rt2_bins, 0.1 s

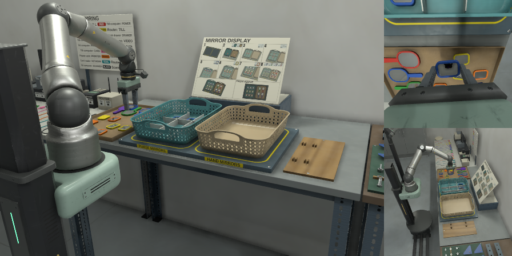R 553 203 83, 0 0 -100, -100 -8 0, 59. Base. Camera -582 -751 479, 82 47 -33, 48 -87 -4

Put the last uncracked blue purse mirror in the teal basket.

0 134 110 133 128 128 127 129 128 128 128
